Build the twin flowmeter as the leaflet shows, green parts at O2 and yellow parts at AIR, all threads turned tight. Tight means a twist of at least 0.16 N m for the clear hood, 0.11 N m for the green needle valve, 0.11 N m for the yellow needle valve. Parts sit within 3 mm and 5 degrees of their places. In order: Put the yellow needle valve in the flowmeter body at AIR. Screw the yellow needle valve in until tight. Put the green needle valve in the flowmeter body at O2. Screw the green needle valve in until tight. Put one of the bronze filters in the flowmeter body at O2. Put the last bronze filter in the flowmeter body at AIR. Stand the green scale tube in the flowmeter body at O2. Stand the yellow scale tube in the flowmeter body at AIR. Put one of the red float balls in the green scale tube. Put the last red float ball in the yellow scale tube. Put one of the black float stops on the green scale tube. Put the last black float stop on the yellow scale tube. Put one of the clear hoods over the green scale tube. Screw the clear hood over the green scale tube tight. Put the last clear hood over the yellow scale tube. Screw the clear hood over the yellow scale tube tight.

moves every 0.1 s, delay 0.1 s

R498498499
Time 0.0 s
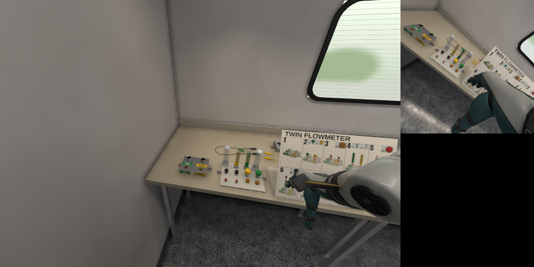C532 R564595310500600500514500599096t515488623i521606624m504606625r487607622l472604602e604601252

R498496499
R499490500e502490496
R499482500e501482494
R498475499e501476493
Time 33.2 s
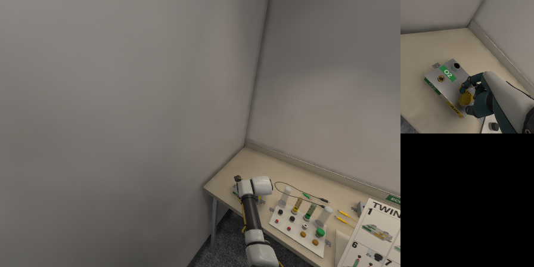C529 R568667378500600500547500588003t500535624i530561624m506544570r490542562l478541556e538622279

Rt513509500i494489497
Rt512508499i494490497
Rt512509498i494490496
Rt512509497i493490495
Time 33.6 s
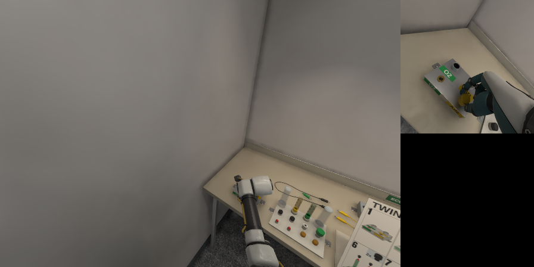C529 R568667378500600500547500588004t503534625i528561625m506544570r490542562l478541556e538622279

Rt512511497i493489495
Rt513512496i493489495
Rt512513496i494488496
Rt512514495i495487495
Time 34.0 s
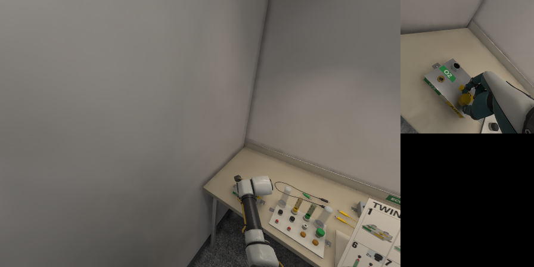C529 R568667378500600500547500588010t509530625i521565625m506544570r490542562l478541556e538622278

Ri496486496
Rt504500500i496501500
Rt502497500i499503500
Rt501496500i500504500
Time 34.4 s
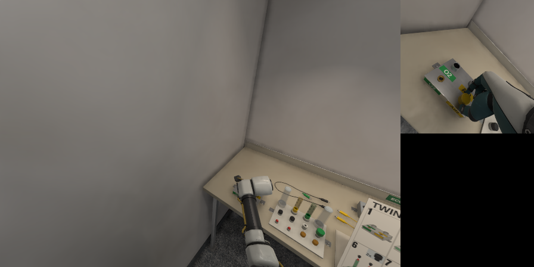C529 R568667378500600500547500588014t514528625i515568625m506544570r490542562l478541556e538623278

Rt498497499i503503499
Rt491499500i508500500
Rt486504500i513496500
Rt485507500i514493500
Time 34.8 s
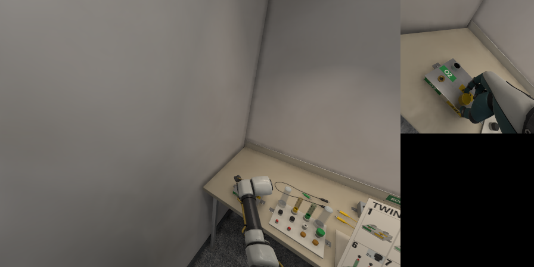C529 R568667378500600500547500588016t507526625i523569625m506544570r490542562l478541556e538622279

Rt491509499i508492499
Rt501511499i500490498
Rt509514499i494487497
Rt512514498i493486496
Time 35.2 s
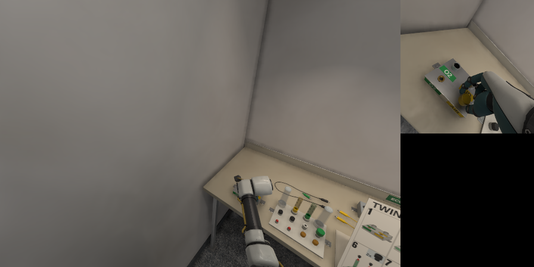C529 R568667378500600500547500588001t501537624i530560624m506544570r490542562l478541556e538622279

Rt512507499i494490497
Rt512507499i494491497
Rt512507498i493491496
Rt512509497i493490495
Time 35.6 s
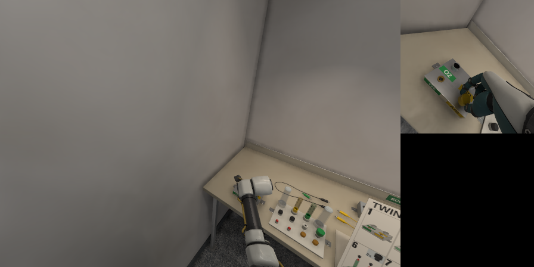C529 R568667378500600500547500588004t504534624i527562625m506544570r490542562l478541556e538622279

Rt512511496i493489495
Rt512512496i493488495
Rt512513496
Ri496486496
